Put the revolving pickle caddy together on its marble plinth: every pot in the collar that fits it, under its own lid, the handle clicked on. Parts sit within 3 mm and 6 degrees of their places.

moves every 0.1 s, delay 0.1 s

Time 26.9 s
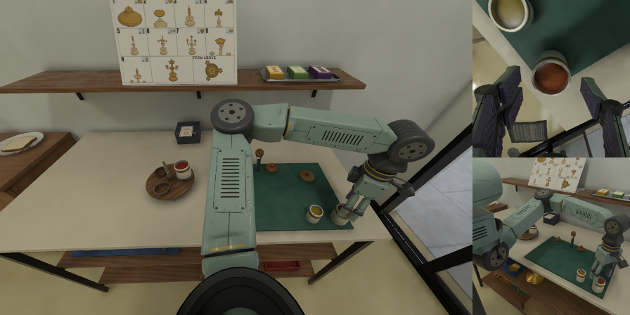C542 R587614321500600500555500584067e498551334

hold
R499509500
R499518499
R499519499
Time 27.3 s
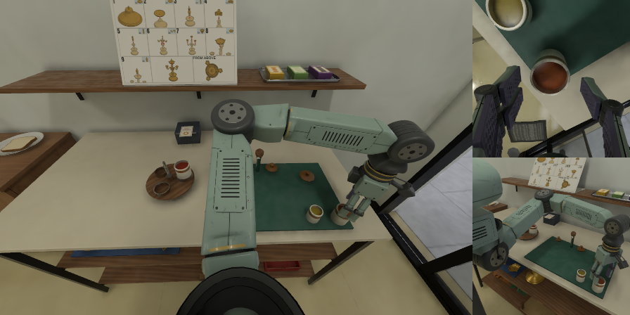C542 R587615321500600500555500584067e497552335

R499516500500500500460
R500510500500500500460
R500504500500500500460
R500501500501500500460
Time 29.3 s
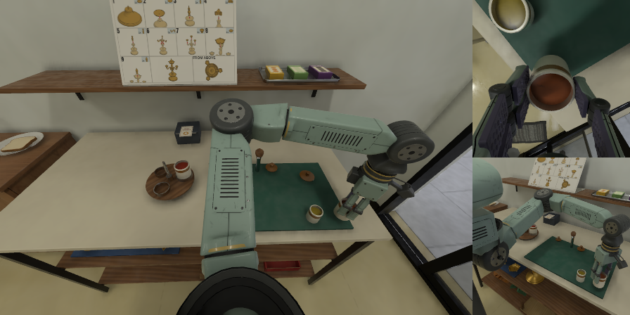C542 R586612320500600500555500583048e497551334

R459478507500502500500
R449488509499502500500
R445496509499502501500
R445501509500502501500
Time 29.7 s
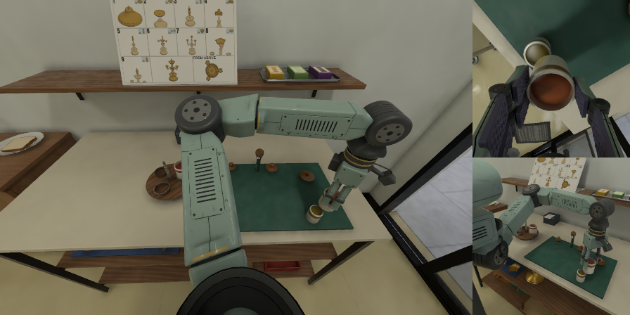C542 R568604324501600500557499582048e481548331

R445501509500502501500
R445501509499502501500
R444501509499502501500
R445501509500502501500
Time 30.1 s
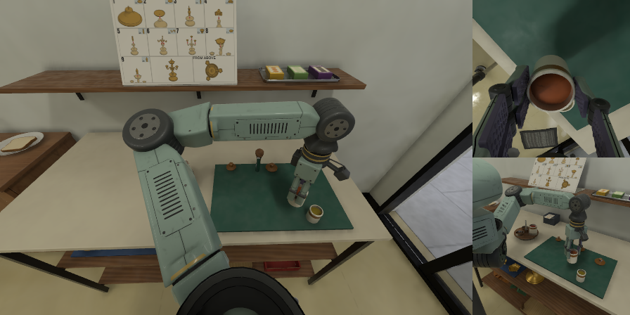C542 R544604328501600500560500580048e457552323

R445501509500502500500
R445501509500502501500
R446501509500502501500e461506461
R446501509500502501500e465499457
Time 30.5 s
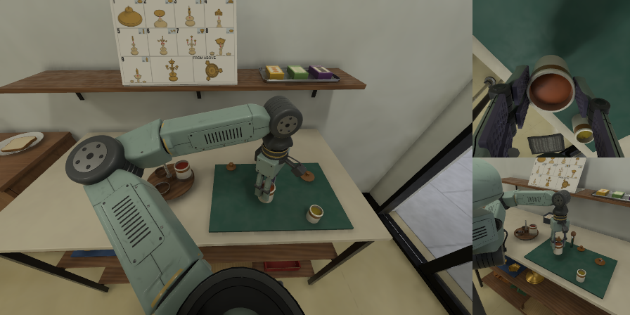C542 R521605332501600500562499578048e436558309

R444501509500502501500e468504457
R444500509500502501500e473500456
R446501509500502500500e478495455
R445500509500502500500e481501459
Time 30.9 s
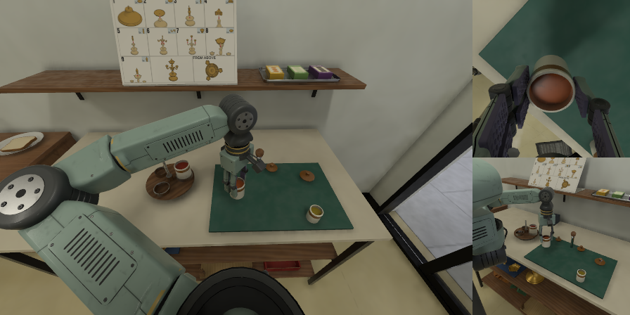C542 R497605336500600500565500576048e422559290

R446500509500502501500e484506465
R445501510500502501500e489494464
R446501509500502501500e492493467
R445500509500502501500e493502474
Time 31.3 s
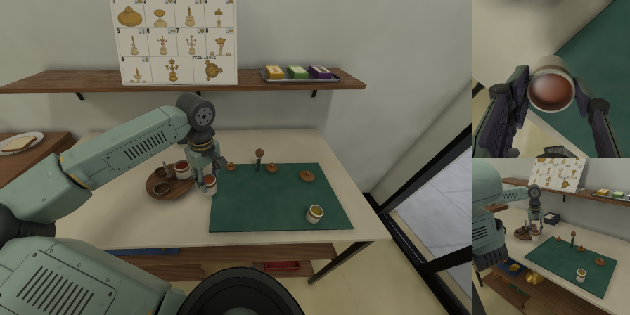C542 R473606340500600500567500574048e415559274

R445500509500502500500e494508480
R446501509500502500500e495505481
R446501509500502501500e499492483
R448500509500502501500e500490486
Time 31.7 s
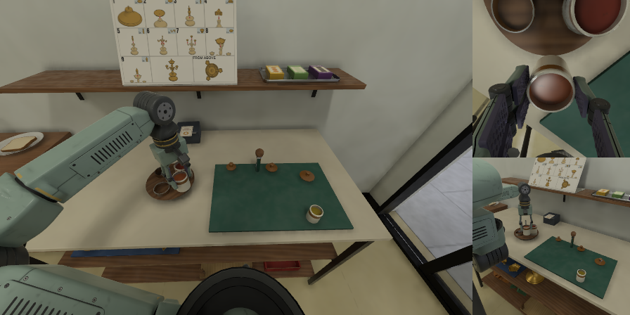C542 R449606343501600500569499572048e412561263

R450500508501502501500e499498490
R464506506e498505495
R478510504
R491507503
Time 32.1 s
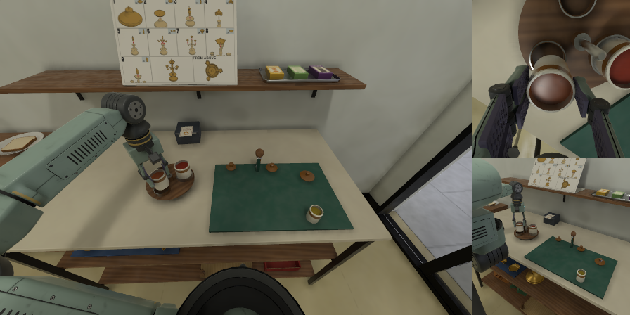C542 R431608346501600500571500570048e412560259

R498503501
hold
hold
R500504501
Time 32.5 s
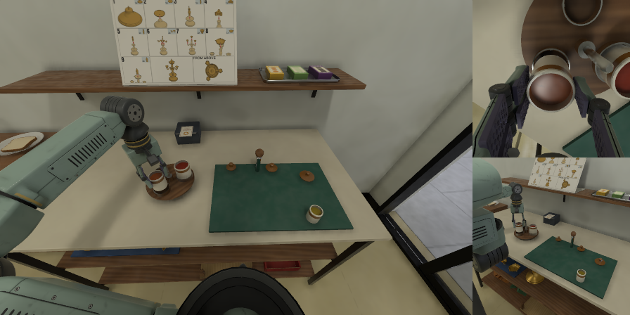C542 R429609347500600500571500570048e412561259

R500509501
R500510501
R500508500500501500500
R500507500
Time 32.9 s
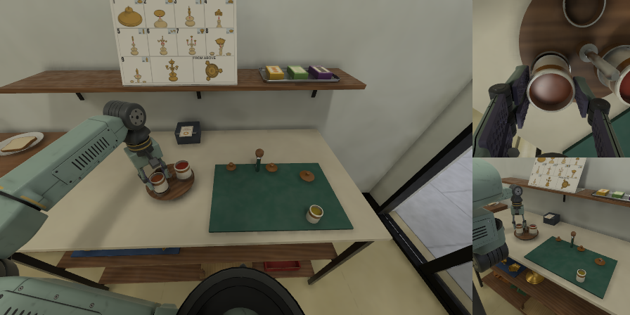C542 R429613347500600500571500570048e411562259

R500508500500500500500
R500508500
R500507500
R500504500
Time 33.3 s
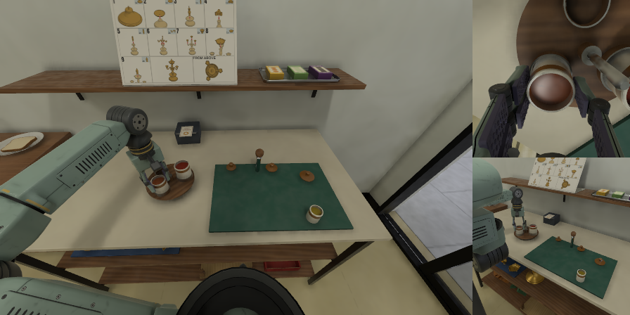C542 R429616347500600500571500570048e411564259

hold
hold
R500500500500500500513
hold
hold
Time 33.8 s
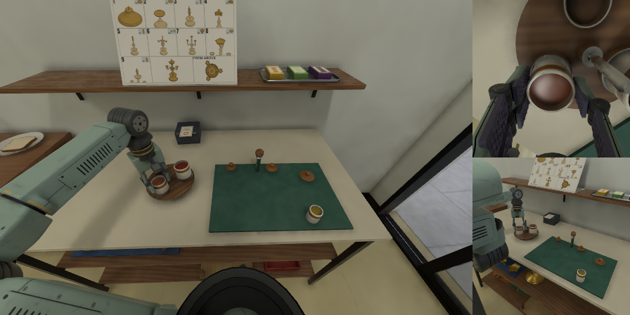C542 R429617347500600500571500570049e411565259

hold
hold
hold
R501498499
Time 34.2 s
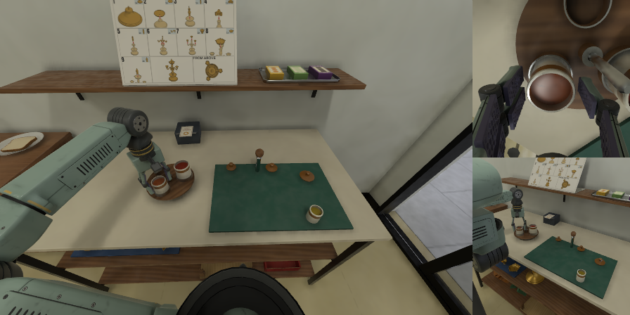C542 R429617347500600500571500570062e411565259

R500486499
R503474500
R516473497500500500497
R532481494
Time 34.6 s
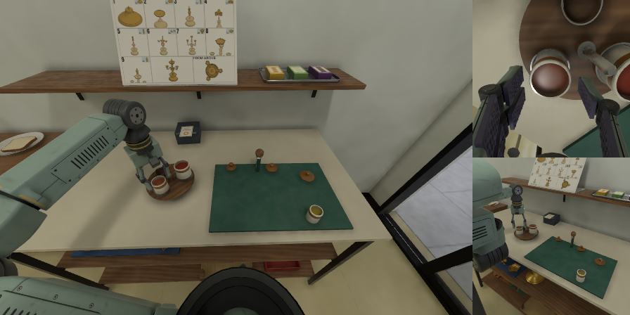C542 R431610347500600500571500570062e412562259

R543491492
R550499491
R552503491
R552503491
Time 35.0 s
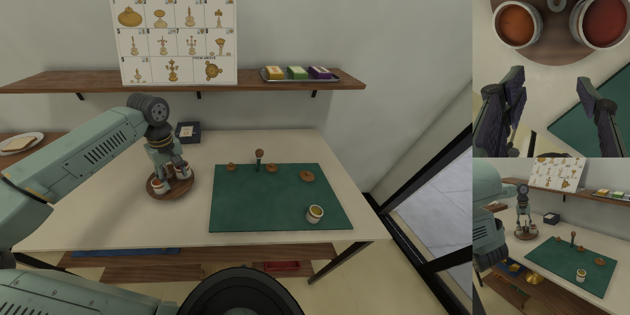C542 R450607343499600500571500570058e413558261

R553502490
R552502490
R553503491
R553503491
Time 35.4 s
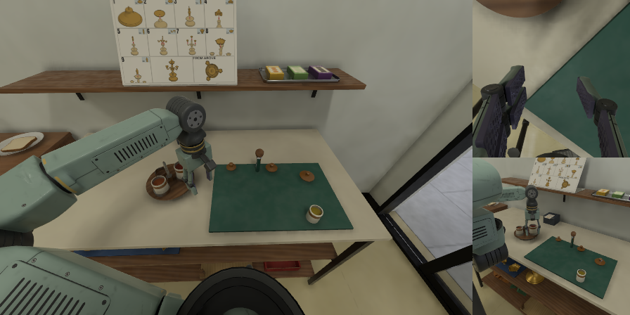C542 R472608339499600500571500570058e415555268

R553503490e513488528
R553503490
R551503491
R552502491
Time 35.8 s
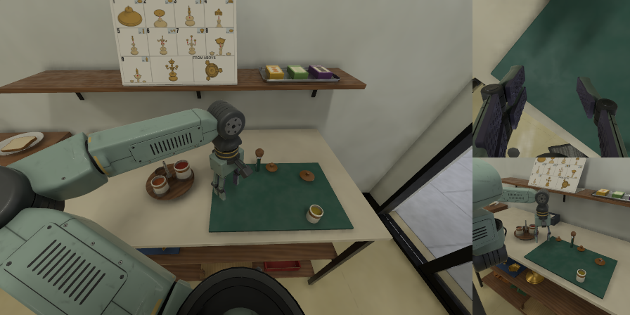C542 R495609335499600500571500570058e421549281

R553502491e522504543
R552502491e525508545
R552503491
R552503490e535501541
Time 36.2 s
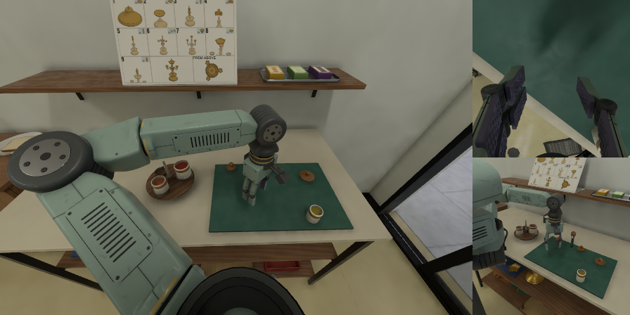C542 R518610330499600500571500570058e431549299

R552503490e538510543
R553503491
R552503491
R552502490
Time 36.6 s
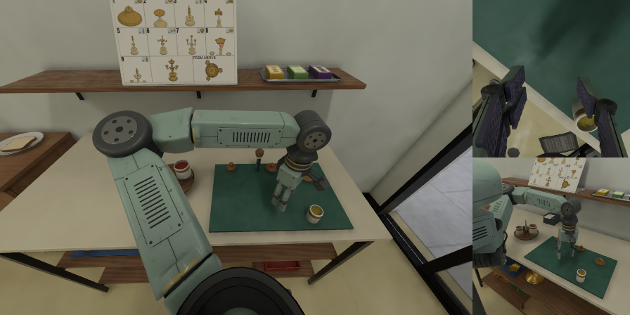C543 R541611326499600500571500570059e448550316

R551502491e548504528
R546503492e545515526
R533508494
R520511497
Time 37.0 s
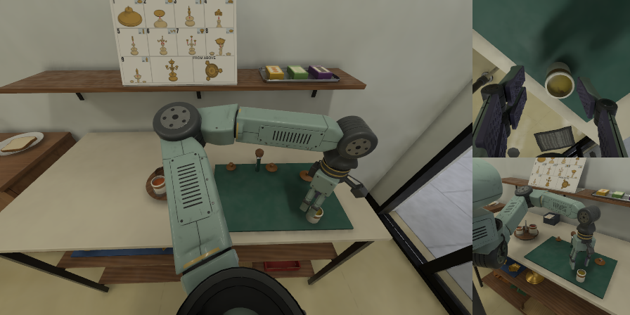C542 R561613322499600500571501570058e469551328

R509508499
R502503500
hold
hold
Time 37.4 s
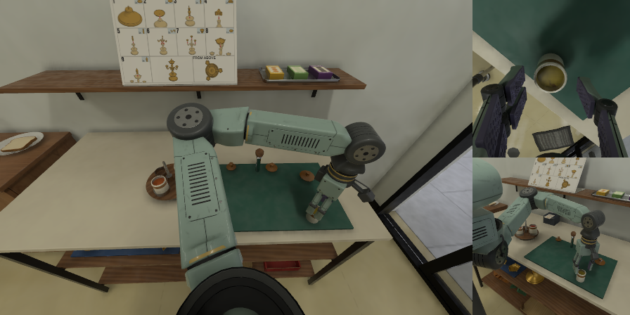C542 R565615322500600500571500570059e475552331

R500509499
R500518499
R500519499
R500516500500500500460
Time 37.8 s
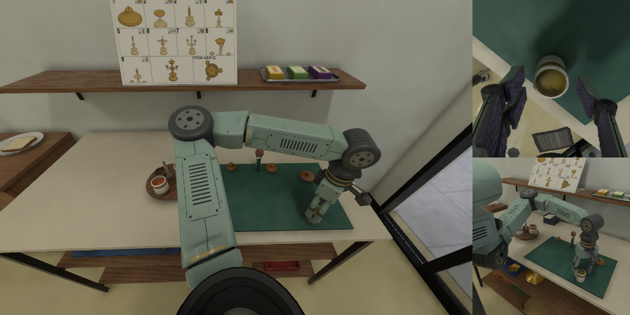C542 R565620321500600500571500570058e475554331

R500510500500500500460
R500504500500500500460
R500501500500500500460
R500500500500500500460
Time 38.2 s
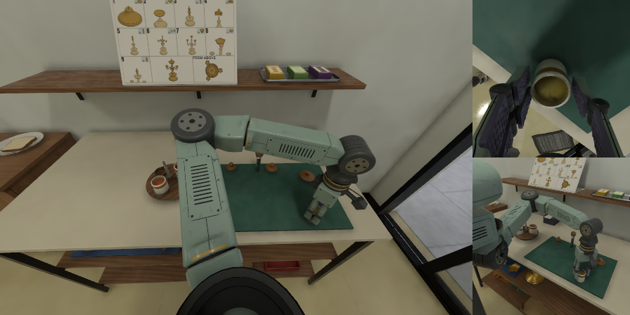C542 R565624321500600500571500570043e475556332

R500500500500500500460
hold
hold
hold
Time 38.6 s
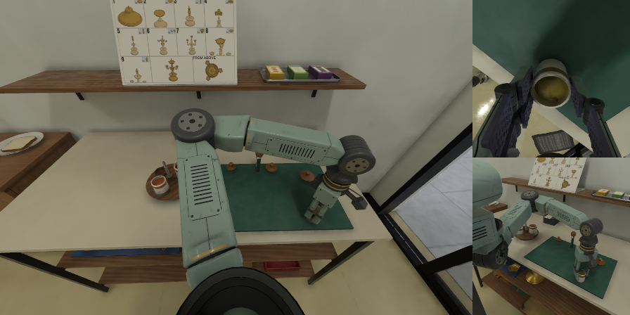C542 R565624321500600500571500570040e475556332

R500493500
R500487500
R500485500
R500488500
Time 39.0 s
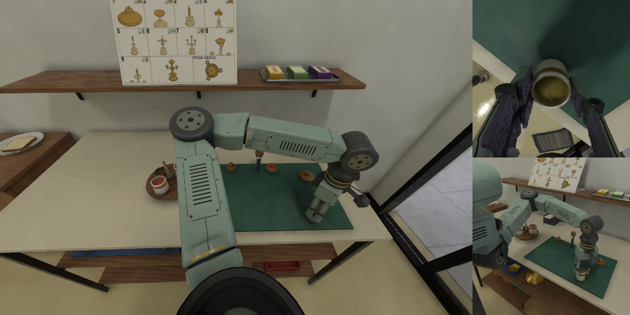C542 R565620321500600500571500570040e475555332

R500493500
hold
hold
hold
R487497504
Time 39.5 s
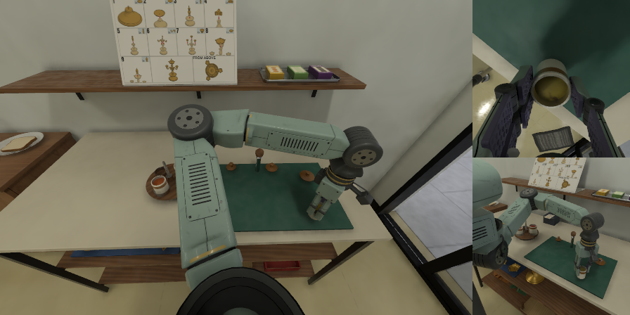C542 R565618321500600500571500570040e475553331

R472493509
R460490513
R455489515
R451489516
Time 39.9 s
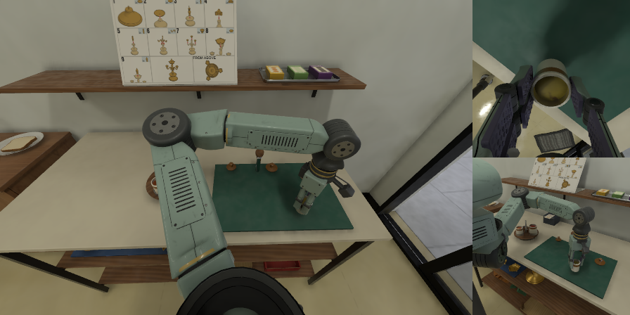C542 R552615326500600500571500570040e464553327

R451489516
R450488516
R451488516
R451488516
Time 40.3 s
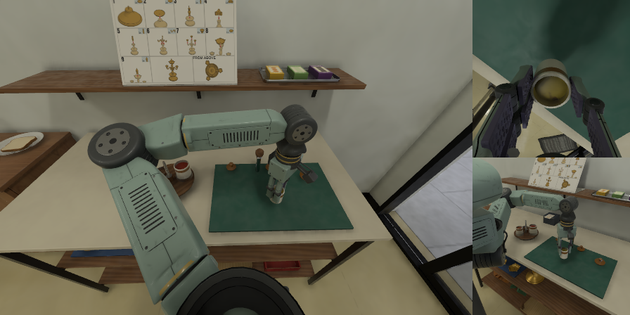C542 R530610333501600500571500570040e444555315

R450488516
R451489516
R450488517
R450488517e480490466
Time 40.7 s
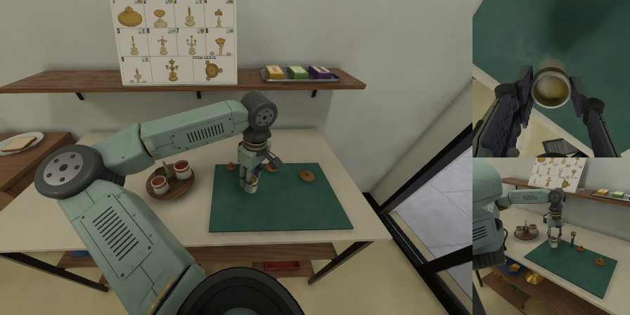C542 R509605340501600500571500570040e430558302

R450488516e483488467
R450488516e486494472
R450488517e488499476
R450488517e492489476
